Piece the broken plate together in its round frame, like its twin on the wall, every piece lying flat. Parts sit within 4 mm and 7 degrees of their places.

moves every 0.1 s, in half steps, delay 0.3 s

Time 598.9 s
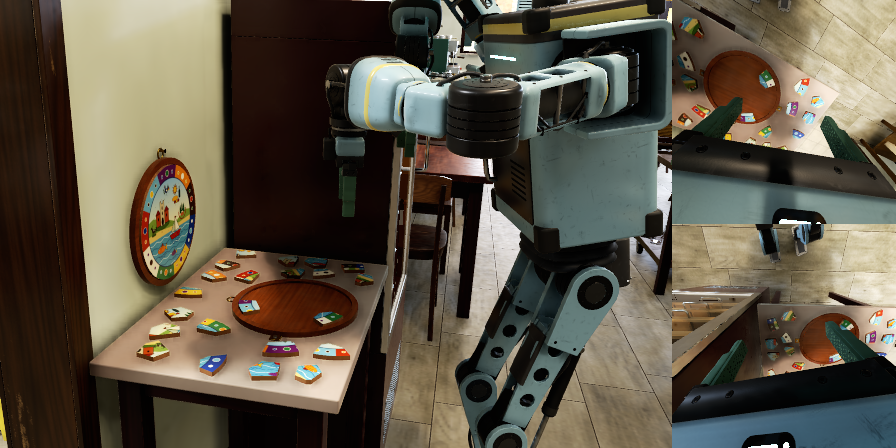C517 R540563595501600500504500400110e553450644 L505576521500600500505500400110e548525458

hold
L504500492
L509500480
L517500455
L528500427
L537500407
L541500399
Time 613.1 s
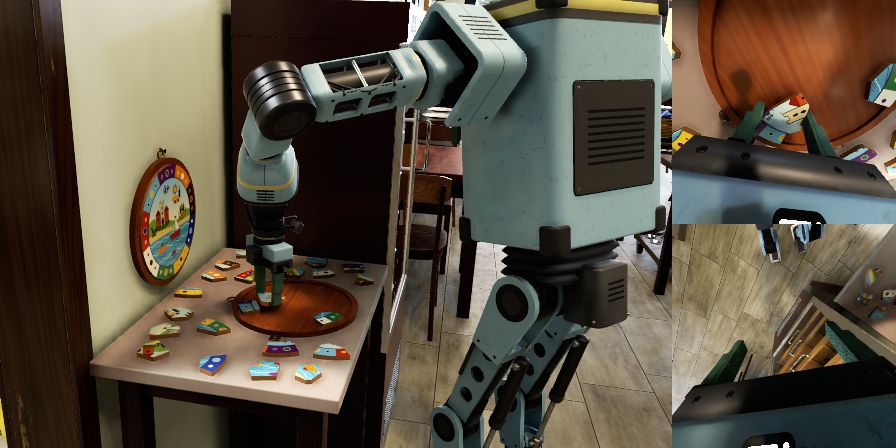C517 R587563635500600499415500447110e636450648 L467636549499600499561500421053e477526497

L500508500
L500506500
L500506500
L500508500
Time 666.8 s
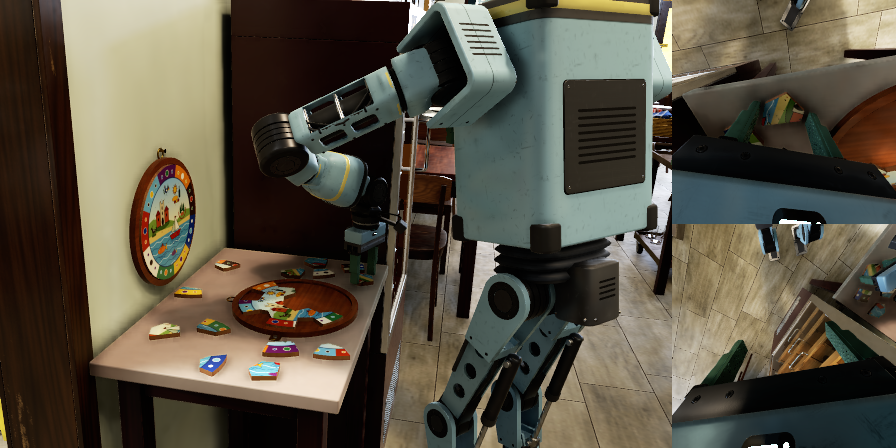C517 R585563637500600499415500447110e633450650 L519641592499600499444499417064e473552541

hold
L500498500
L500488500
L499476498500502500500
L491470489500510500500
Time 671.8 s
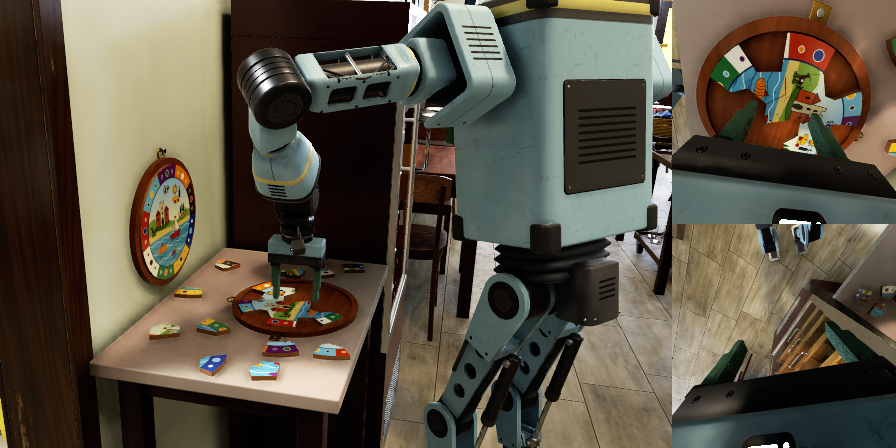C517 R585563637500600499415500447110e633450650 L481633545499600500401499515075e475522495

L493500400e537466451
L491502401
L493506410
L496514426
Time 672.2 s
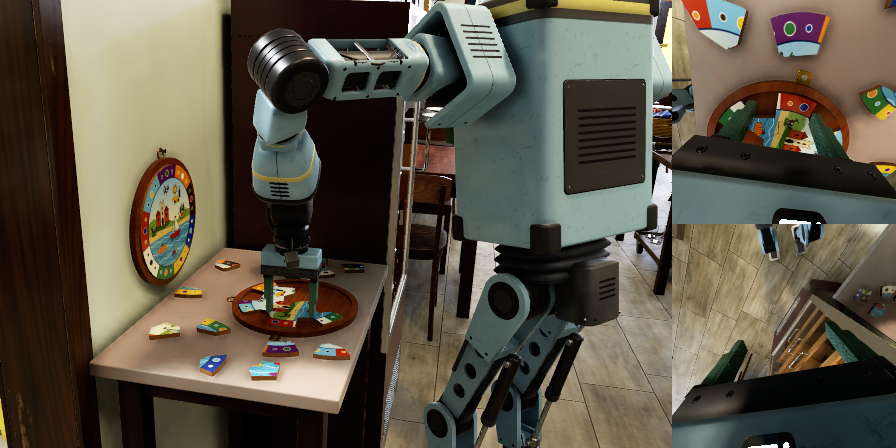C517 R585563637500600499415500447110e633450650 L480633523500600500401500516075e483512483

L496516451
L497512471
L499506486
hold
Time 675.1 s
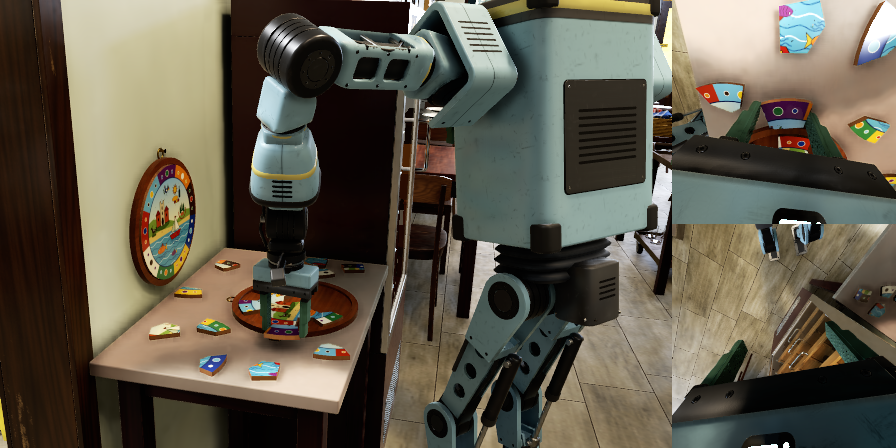C517 R585563637500600500415500447110e633450650 L479634512500600500407500537063e485509481

L471500584500578500500
L460500580500578500500
L451500576500578500500
L442500574500580500500
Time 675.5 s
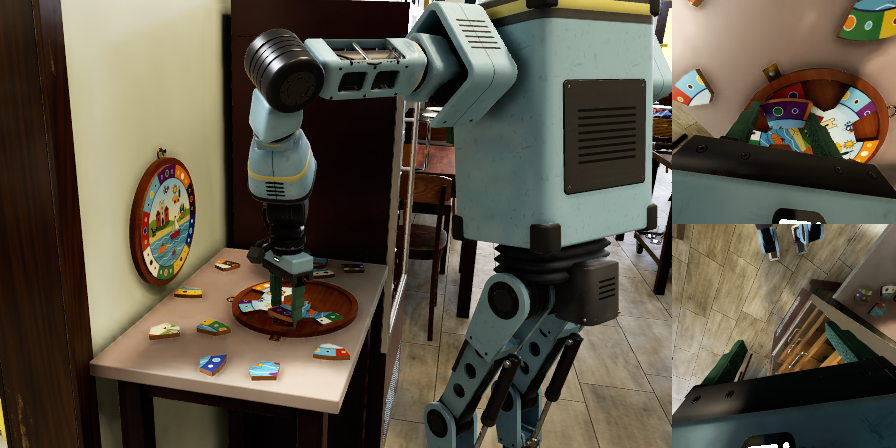C517 R585563637500600499415500447110e633450650 L477634532500600500445500583063e479515489

L437500568501578502500
L441502554501572502500
L449506539500564500500
L468508524500544500500
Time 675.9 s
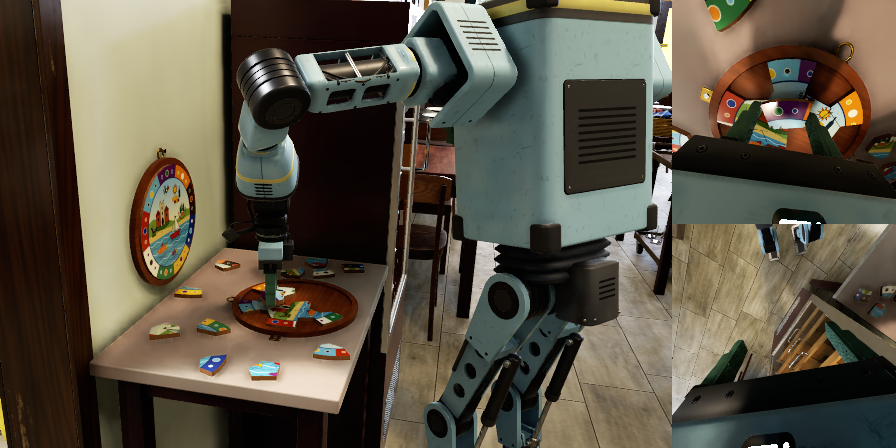C517 R585563637500600500415500447110e633450650 L465634551500600500509500600063e473524499

L482506512501524502500
L493502504e496500508
Le497496505
L500500500500500500500
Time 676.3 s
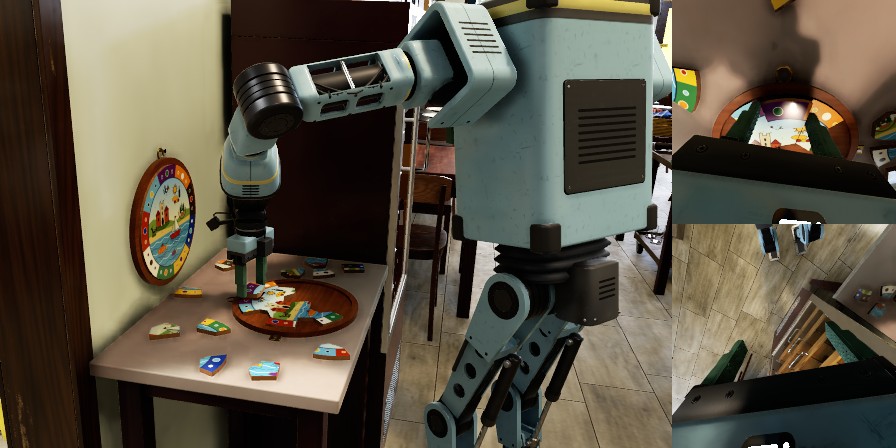C517 R585563637500600499415500447110e633450650 L456635559500600500547500588063e471528505

hold
hold
hold
L500500500
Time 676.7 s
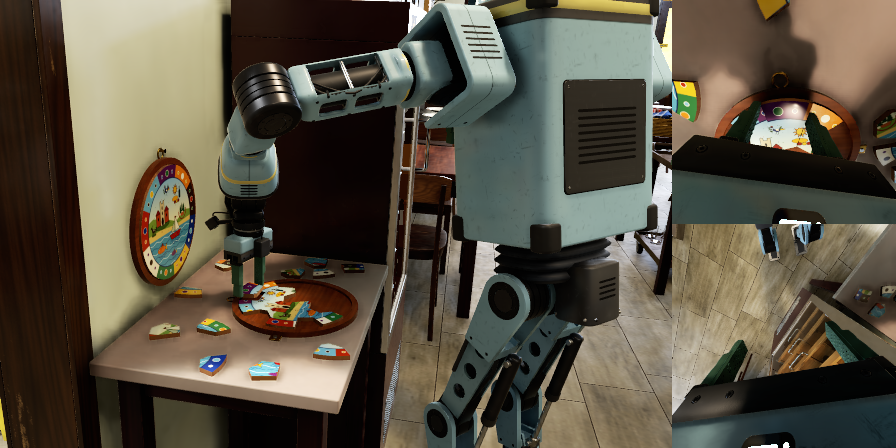C517 R585563637500600499415500447110e633450650 L455635559500600500549500587063e471527505

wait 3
L502502499
L502506499
L500508500
L503508500
L507506499
L507504499
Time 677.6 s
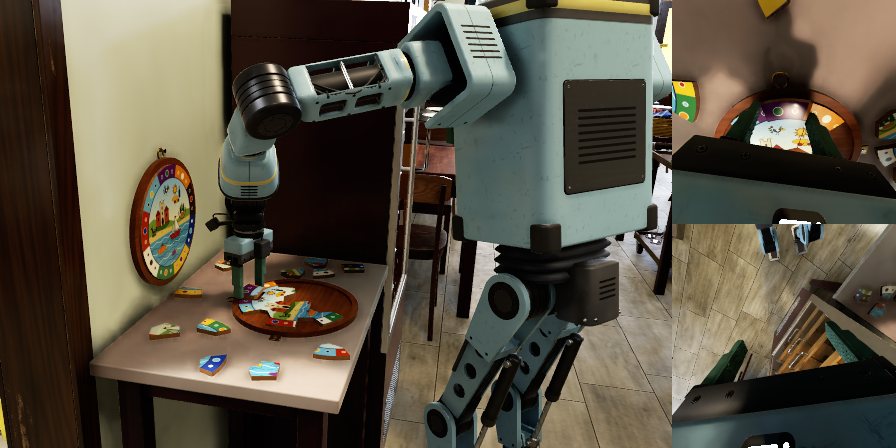C517 R585563637500600499415500447110e633450650 L455637559500600500549500587063e471528506

L504504499
hold
hold
hold
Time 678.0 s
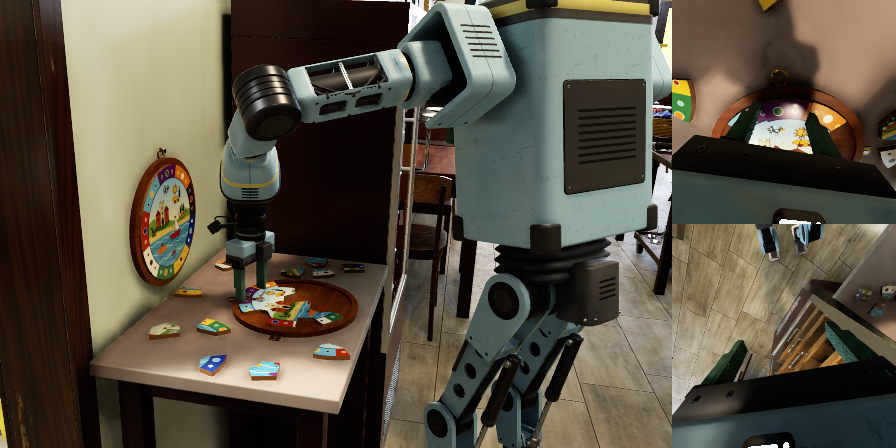C517 R585563637500600499415500447110e633450650 L456638559500600500549500587063e471529506

hold
L500500500498500501505
hold
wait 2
L500496500
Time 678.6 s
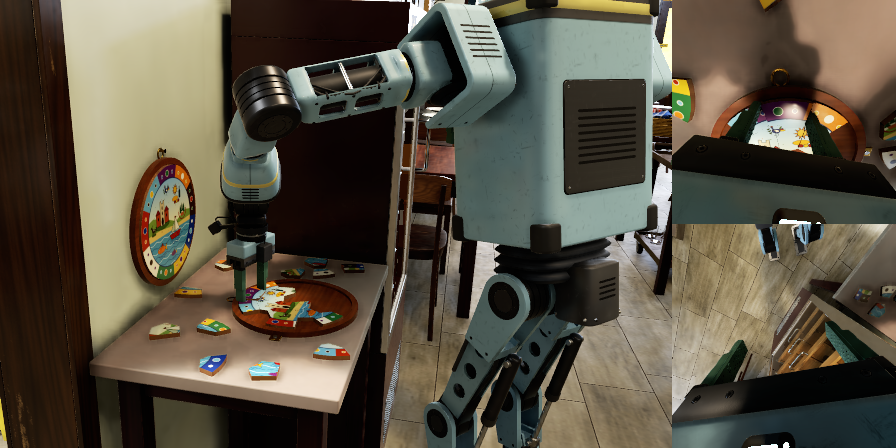C517 R585563637500600499415500447110e633450650 L456638558499600499549501587068e471529506

L500484500
L496474493
L491468479500496500500
L483468457499490498500
L470468429500482497500
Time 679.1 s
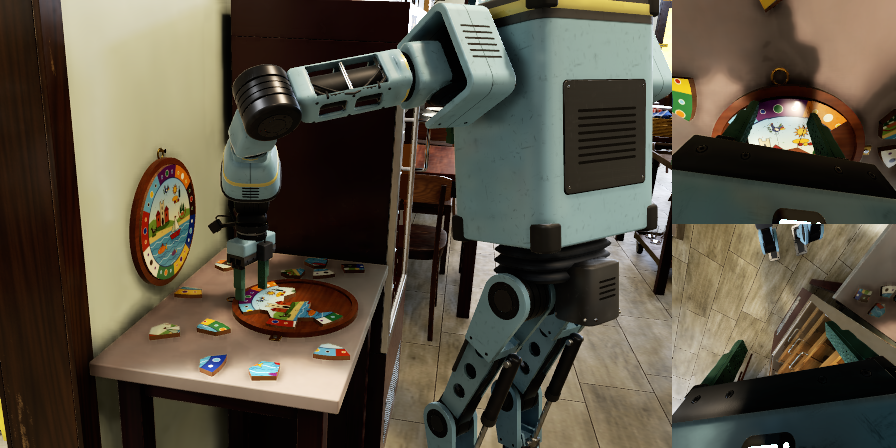C517 R585563637500600499415500447110e633450650 L456636559499600499549501587068e471528506

L460470404502478499500
L455474392500478500500
L451482387500478500500
L453492389500478500500
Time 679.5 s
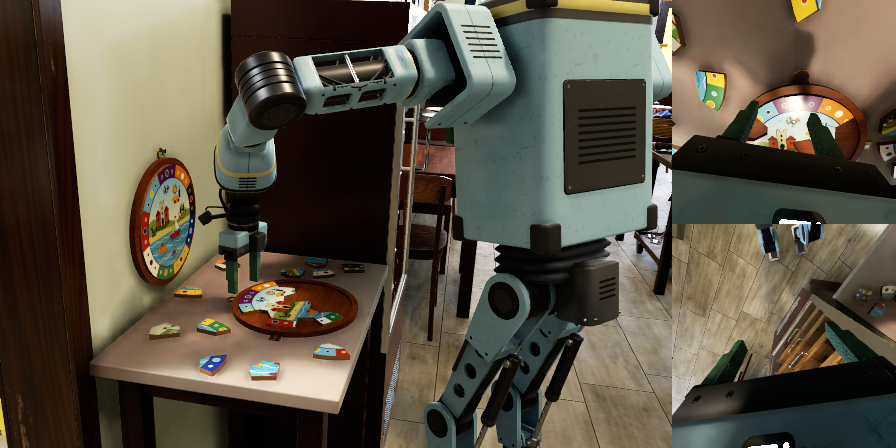C517 R585563637500600499415500447110e633450650 L451628546500600499540501592068e475519494

L457498398498478501500
L464500416498480501500
L476502442500484500500
L485500466500490500500
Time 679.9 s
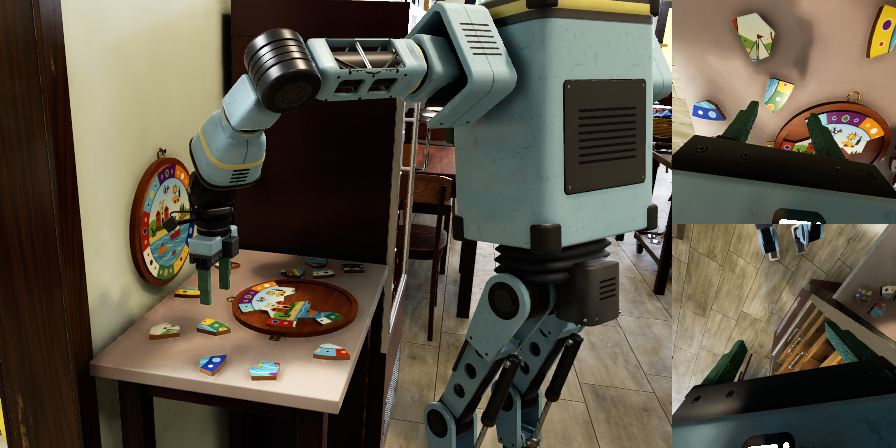C517 R585563637500600499415500447110e633450650 L442625525500600500526500597068e479514488

L492500484
hold
L500500500
hold
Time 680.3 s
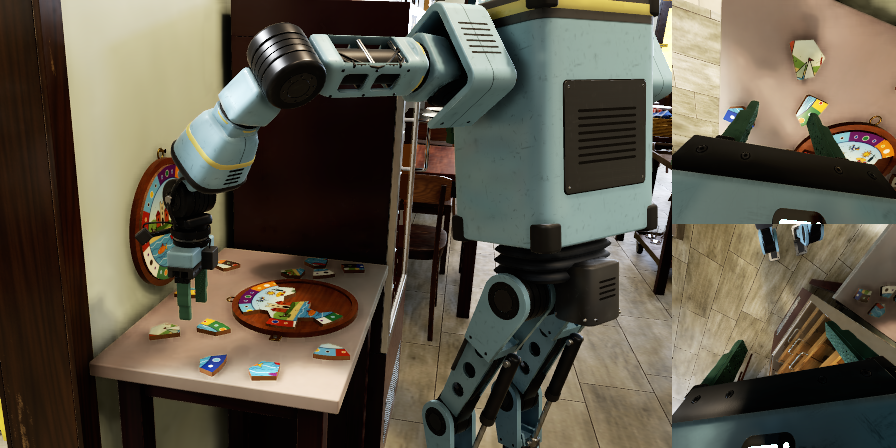C517 R585563637500600499415500447110e633450650 L436625510500600499514501599068e480512486

hold
B497498500
B490494500
B484490499
B484490499
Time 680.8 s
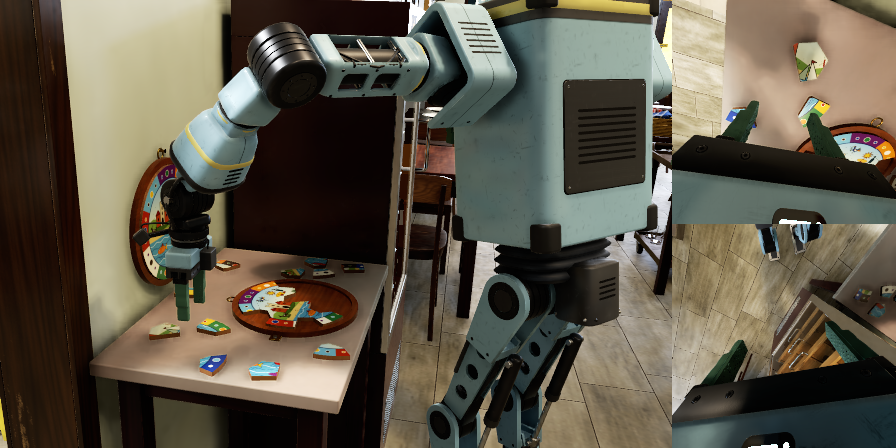C517 R585563637500600499415500447110e634450650 L435625510500600499514501599068e481512486

hold
hold
hold
hold
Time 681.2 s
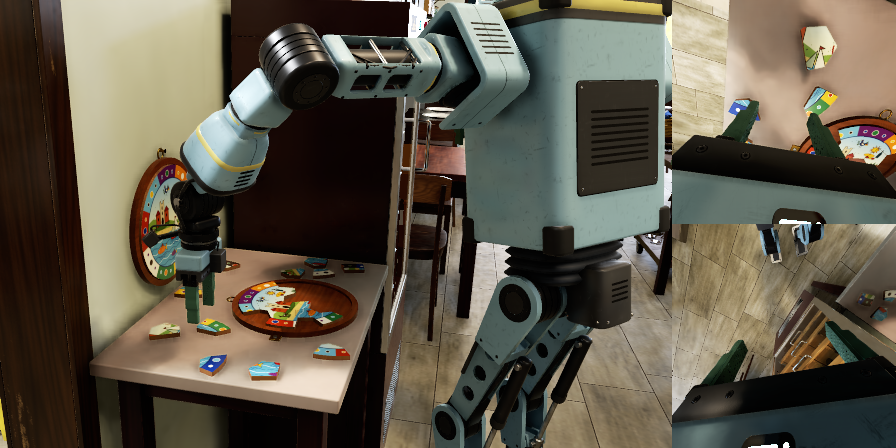C517 R592562634500600500415500447110e640450647 L442624507499600499514501599068e487512483

hold
hold
L502500499500498500500
hold
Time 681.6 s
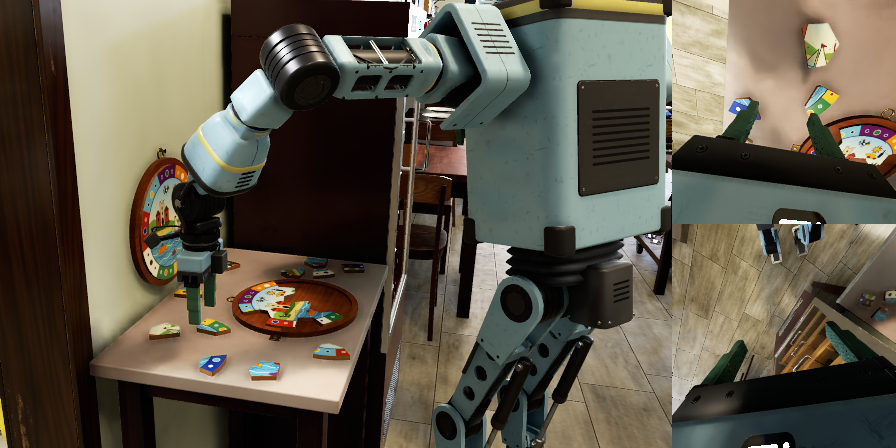C517 R590563635500600499415500447110e639450647 L441626508500600499514501599068e486512484

hold
hold
L517502496500498500490
L538510492500494500500
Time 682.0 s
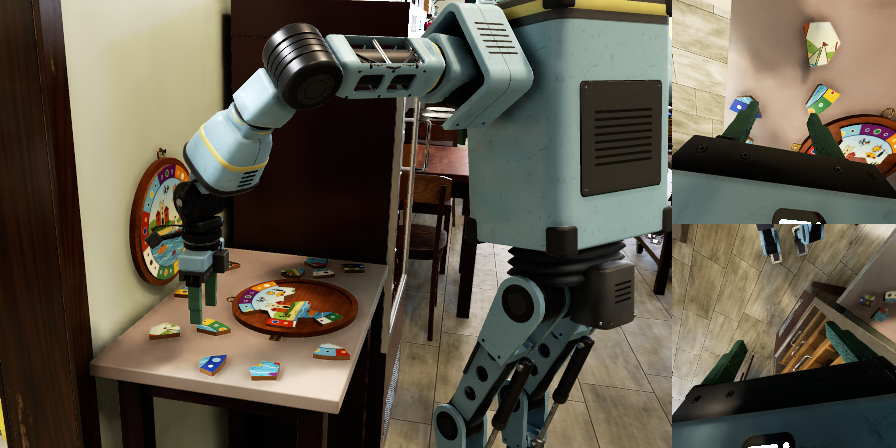C517 R591563635500600499415500447110e639450647 L441625507500600499513501599068e486512484

L564518481500490500500
L587524467500488500500
L595528448500486500500
L589530435500484500500
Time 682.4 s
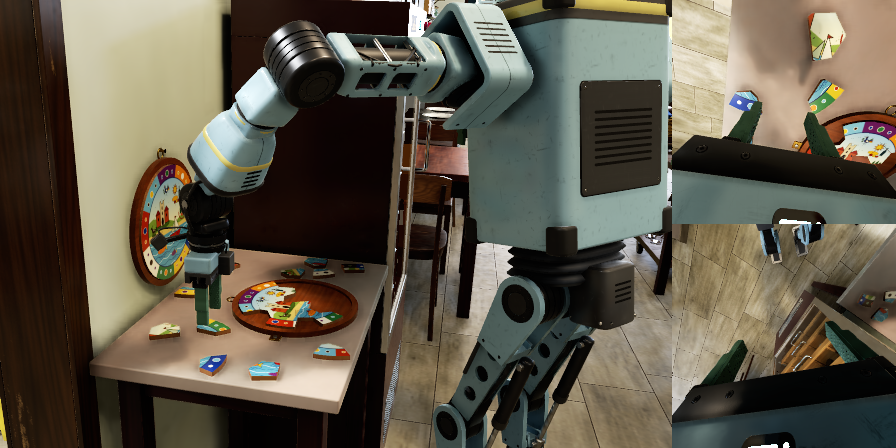C517 R591563634500600499415500447110e640450647 L446626507500600499511501599058e487511483

L569526433502486499500
L545518442502488499500
L525512458500492500500
L512508477
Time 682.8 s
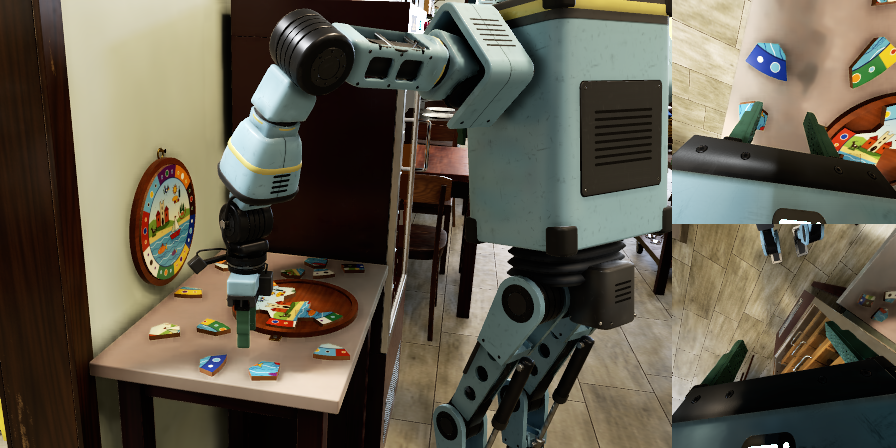C517 R591563634500600499415500447110e640450647 L465632496500600499501501600058e490506480

L505504491500498500500
hold
hold
hold
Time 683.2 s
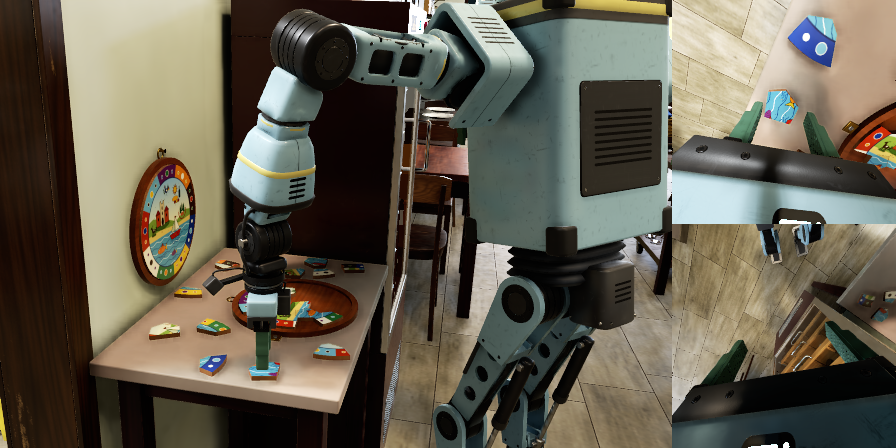C517 R591563634500600499415500447110e640450647 L472635486500600500494500600058e490506479

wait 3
L503514500
L504526502
L501524502
L500514500
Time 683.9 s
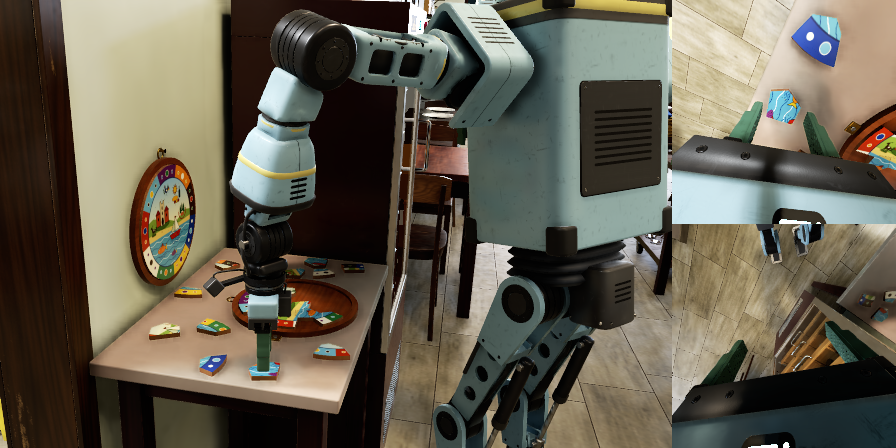C517 R591563634500600499415500447110e640450647 L472636486500600500494500600058e490507480

L500508500
L502504499500502500486
hold
hold
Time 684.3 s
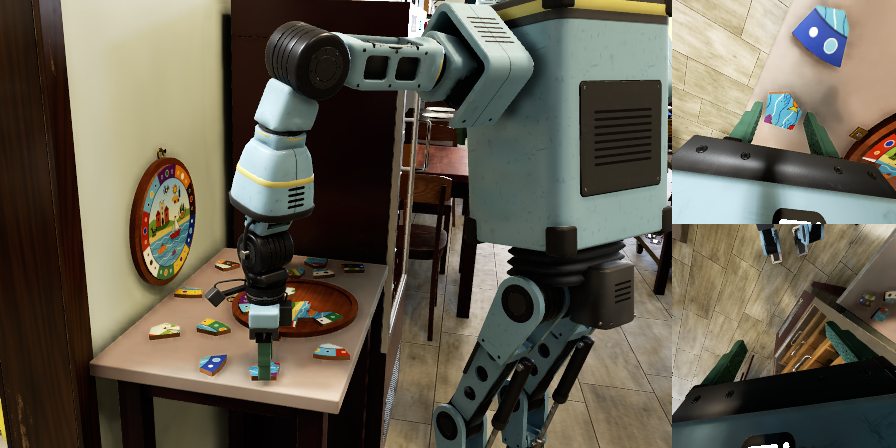C517 R591563634500600499415500447110e640450647 L472640486500600500494500600058e488510481

hold
L498498501
L498488501
L501476502500498500500
L515472511500488500500e516474484
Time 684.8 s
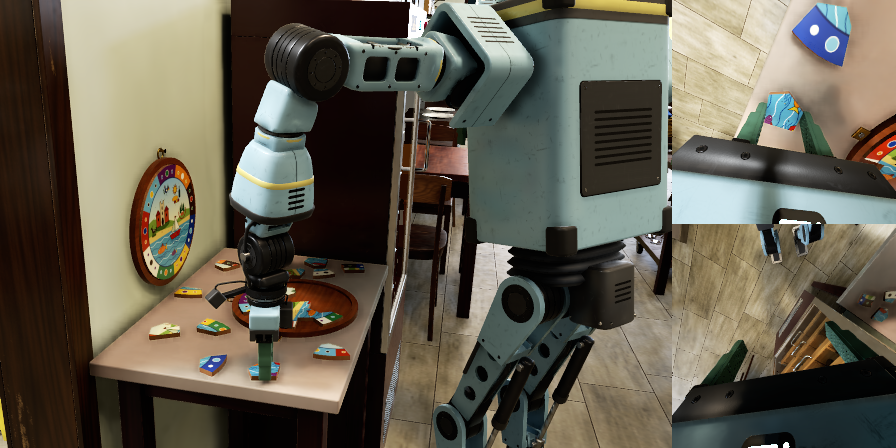C517 R591563634500600499415500447110e640450647 L472640486500600500495500600047e488510481

L528472521500476500500e517474483
L536482535500468500500e516486484
L541492544500462500500e514500486
L541500547500460500500e513510484
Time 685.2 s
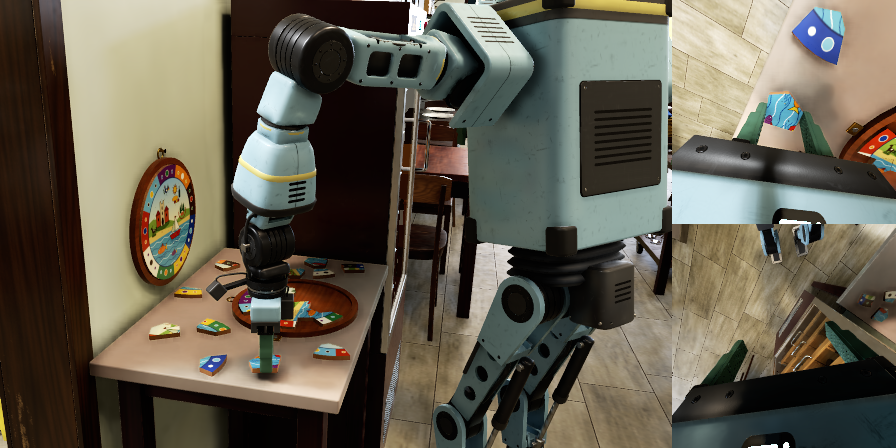C517 R591563634500600499415500447110e640450647 L474636487500600499491500600047e490507479

L542500554500456500500e511518485
L546500568500446500500e508524488
L549500581500438500500e500532497
L542498598500434500500e488540510
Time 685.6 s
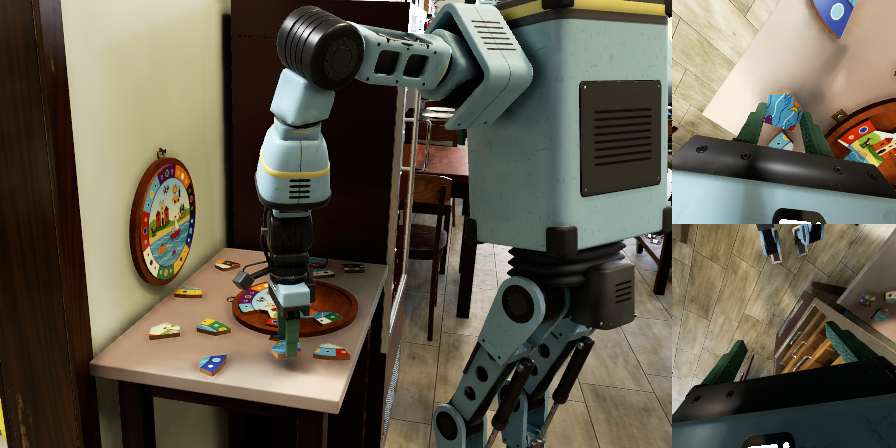C517 R591562634500600500415500447110e640449647 L483634497500600500461500592047e494507475

L535500606502430499500
L522500612502428499500
L510500616499428498500
L501502605499432498500
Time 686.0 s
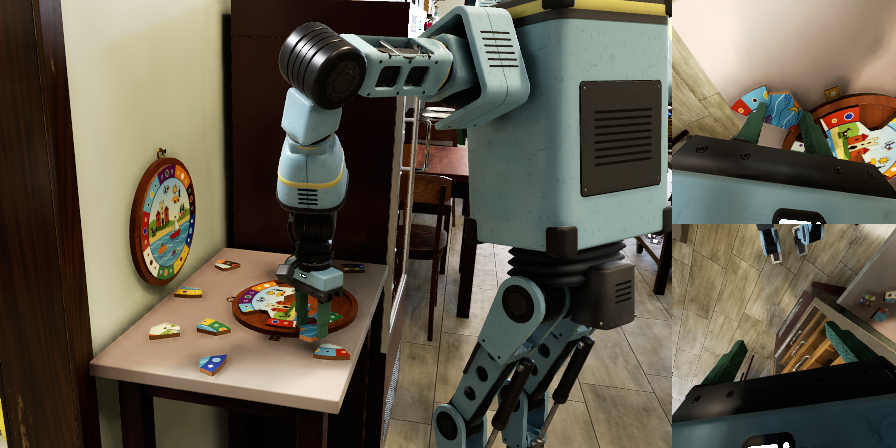C517 R591563634500600499415500447110e640450647 L492634514500600499428500569047e493512475

L496506589500436500500
L494508559500452500500
L495508535500472500500e487516529
L499506514500488500500
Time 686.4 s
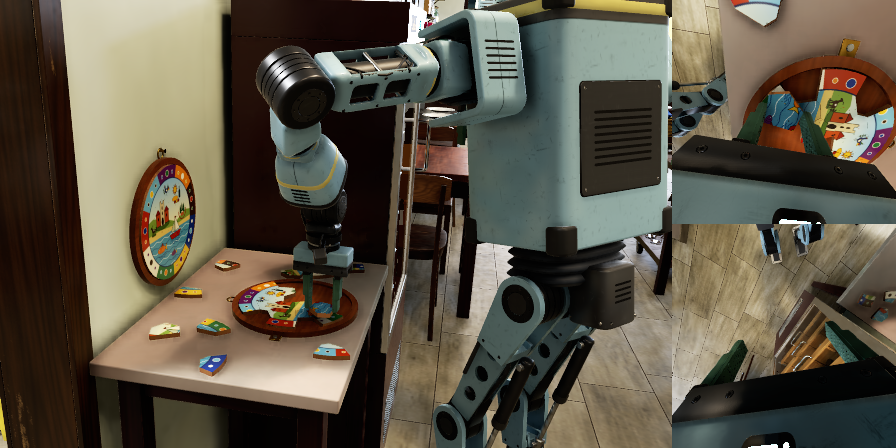C517 R591563634500600499415500447110e640450647 L495634538500600499403500523047e482521490

L500502503502496499500
hold
hold
hold
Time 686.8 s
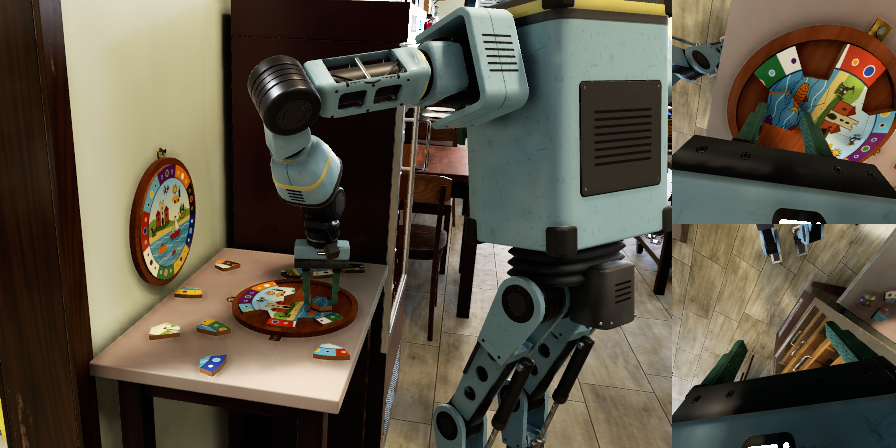C517 R591563634500600499415500447110e640450647 L494636547500600499400500498047e478524498

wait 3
L501502502
L501504502500500503500
L501506502
L501508502500500500500
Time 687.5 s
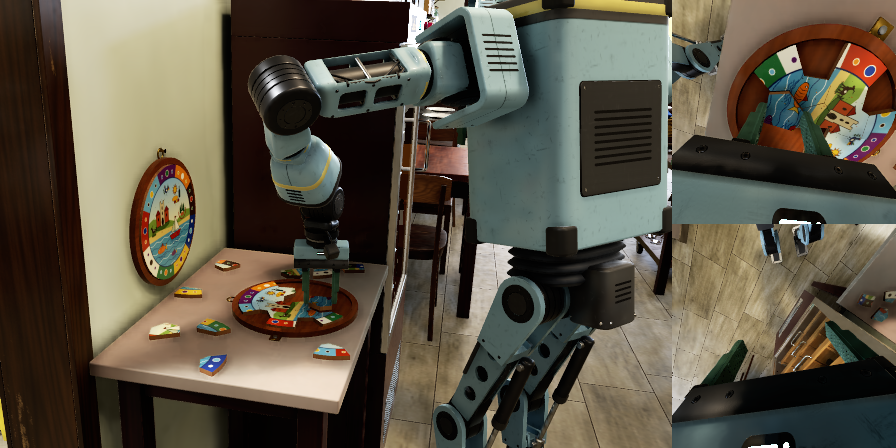C517 R591563634500600499415500447110e640450647 L494636547500600500400500498047e479524498

L500508500
L499508498
L497504497
hold
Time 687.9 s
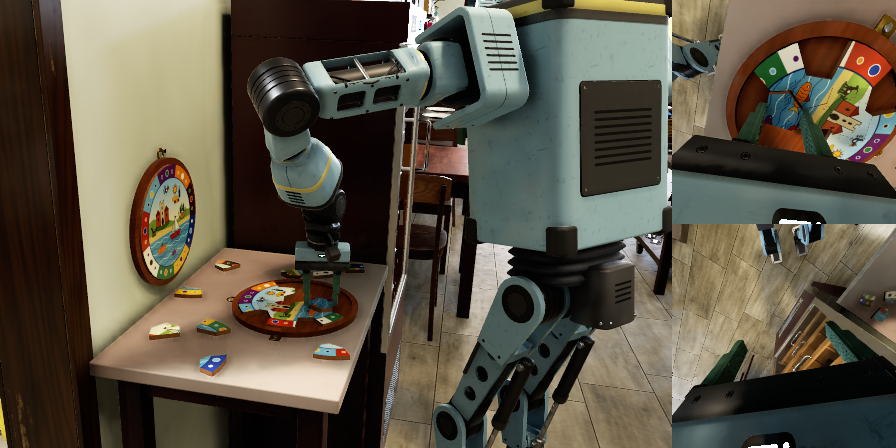C517 R591563634500600499415500447110e640450647 L495637548500600500400499498047e478525499

L499500498
L500502500
hold
L500500500
hold
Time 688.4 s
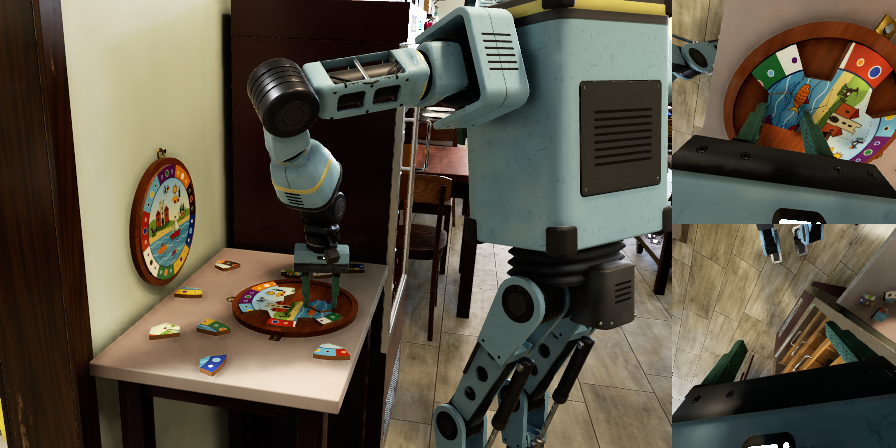C517 R591563634500600499415500447110e640450647 L494638547499600500400499498047e478525499

hold
L500500500500500500505
hold
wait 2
L500496500
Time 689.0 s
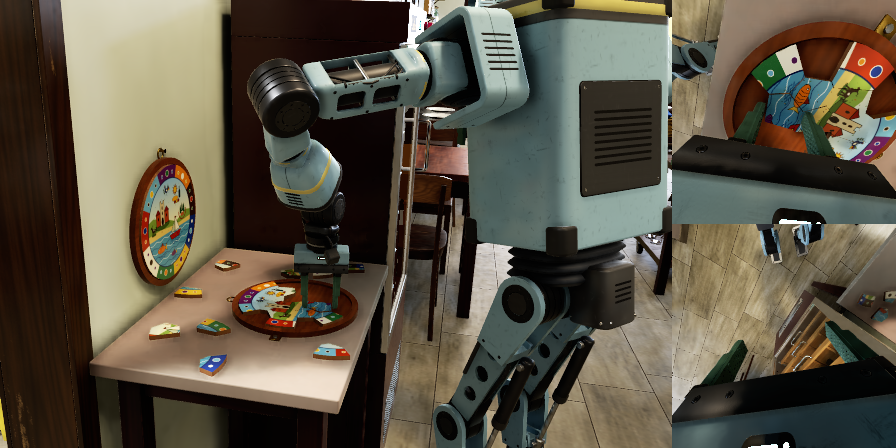C517 R591563634500600499415500447110e640450647 L494638547499600500400499498052e478525499

L500486500
L505478496500502500522
L515478487500504500500
L531482472500510500500
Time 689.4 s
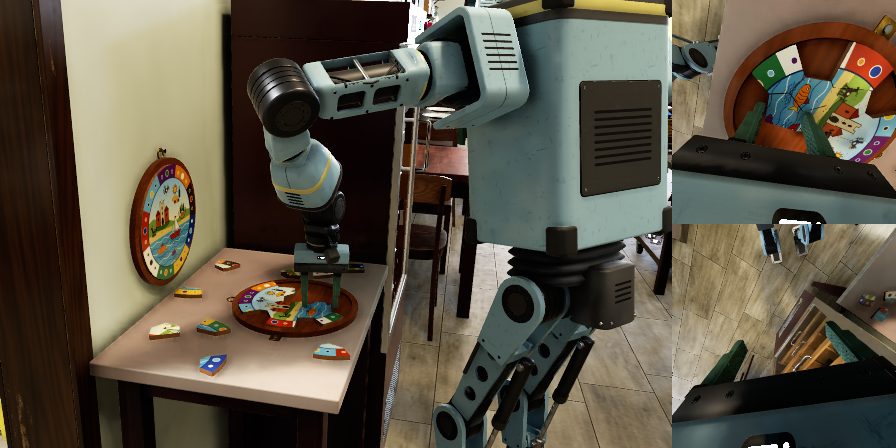C517 R591563634500600499415500447110e640450647 L494638547499600500400499498052e478525499

L549490447500518500500
L559498423500522500500
L550502407500524500500
L532502401500526500500
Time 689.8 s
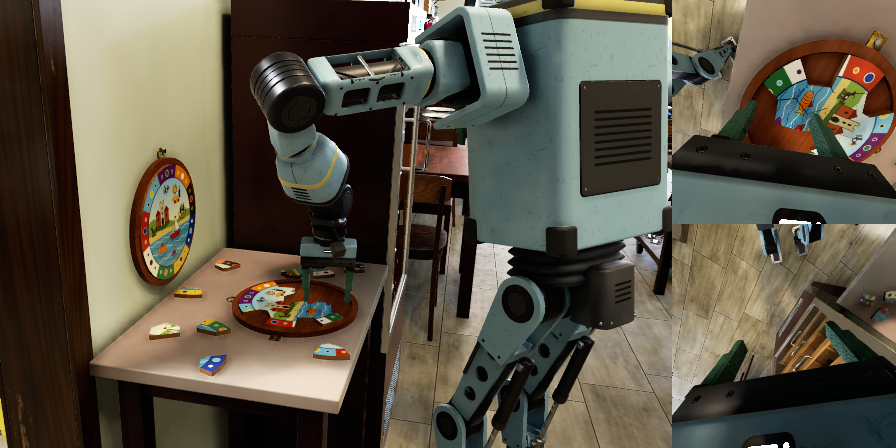C517 R591563634500600499415500447110e640450647 L501633541499600500400499506074e481522492

L510502396499526498500e531456456
L490504397499524498500e528452464
L477510413500522500500e518466480
L474516434500518500500
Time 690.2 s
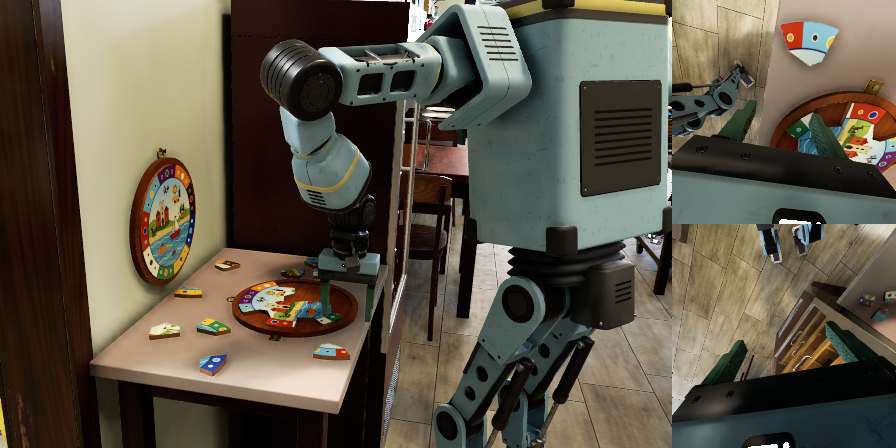C517 R591563634500600499415500447110e640450647 L508633519499600500403500525074e488514482

L480514460500512500500
L488508479500506500500
hold
hold
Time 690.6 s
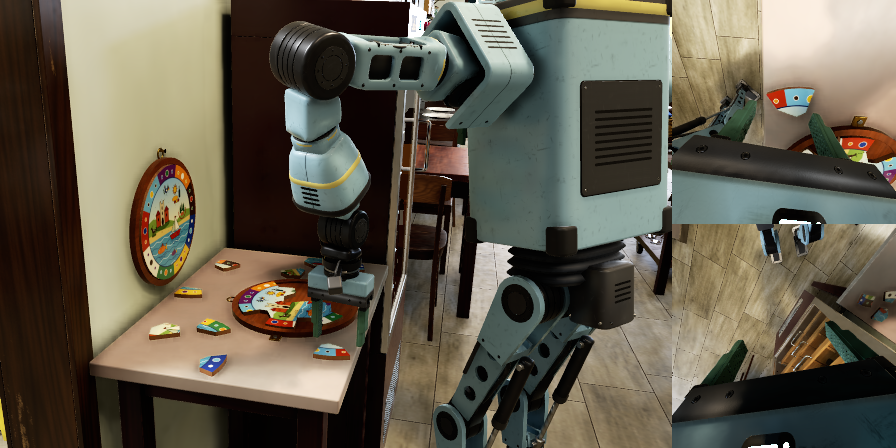C517 R591563634500600499415500447110e639450647 L503636504500600500408500538074e490509479

hold
hold
hold
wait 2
L498512501
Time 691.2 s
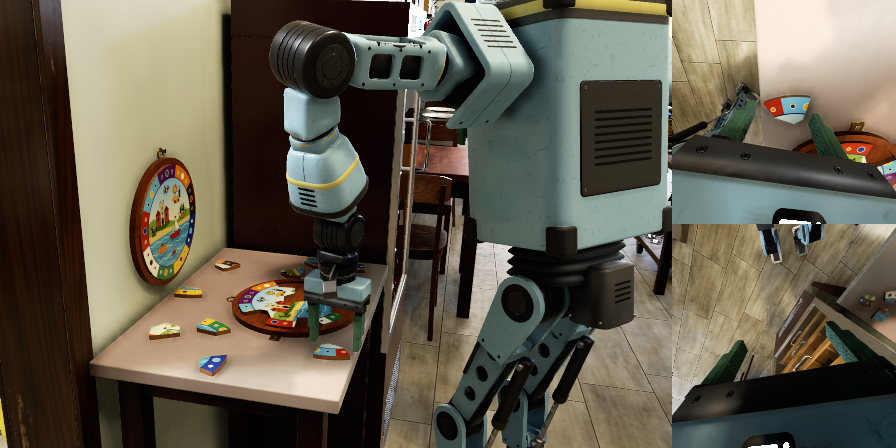C517 R591563634500600499415500447110e639450647 L502636503500600500408500539074e490509479

L498522501
L498520501
L500514500
L500508500
L501504502500500500485
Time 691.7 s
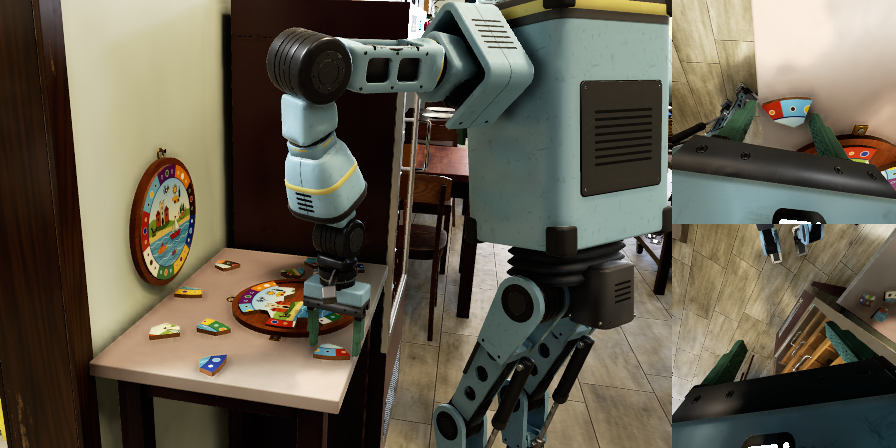C517 R591563634500600499415500447110e639450647 L502640503500600500408500539074e488512481

hold
hold
hold
L499498498
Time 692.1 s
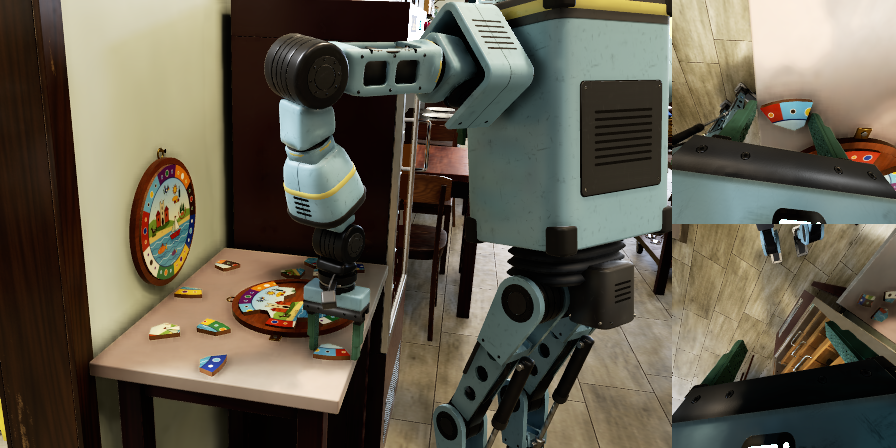C517 R591563634500600499415500447110e639450647 L502641503500600500408500539063e488514481

L499488498
L500476503500502500500
L498470517500506500500
L488470536500514500500
L472480564500526500500
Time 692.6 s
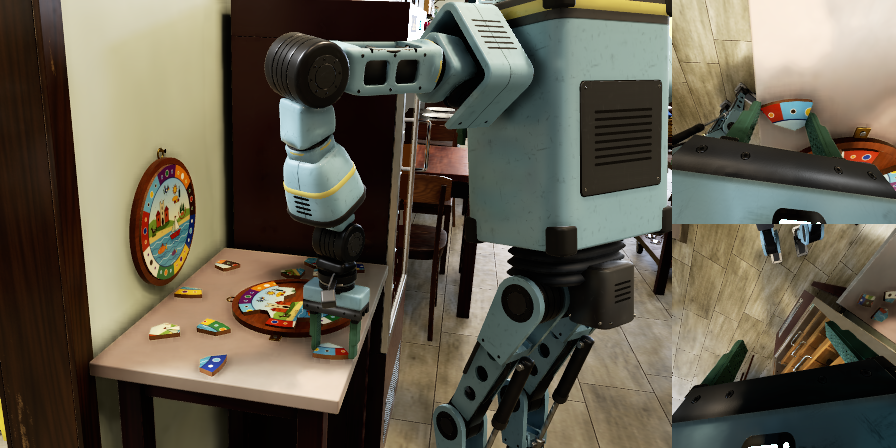C517 R591563634500600499415500447110e639450647 L502639503500600500408500539063e489511480

L456492588500536500500
L437498591500542500500
L421500578498542501500
L406500562500542500500
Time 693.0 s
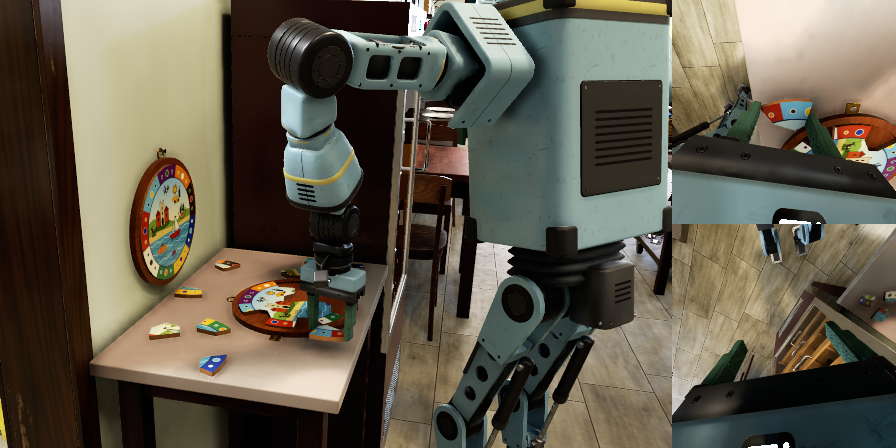C517 R591563634500600500415500447110e639450647 L499634511499600500413500549063e488509481

L398500545500542500500
L407504525501538502500
L422506510501534502500
L447508502500524500500
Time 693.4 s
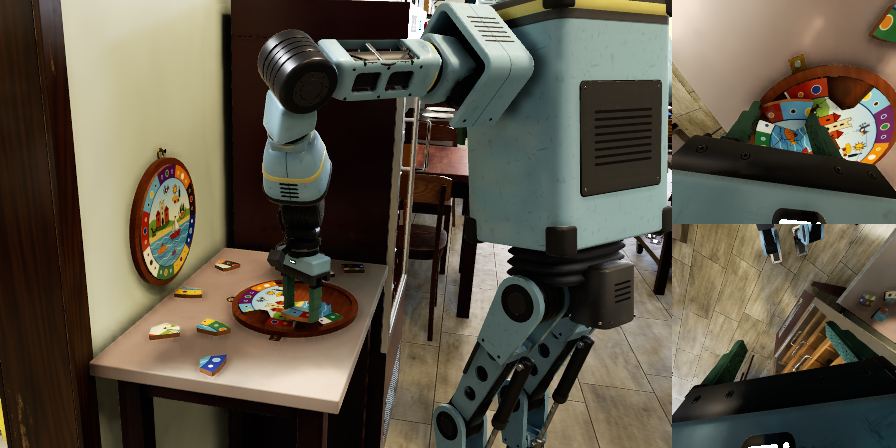C517 R591563634500600499415500447110e639450647 L479634530500600499436500576063e483516488

L472506500500514500500
L487504500
hold
hold
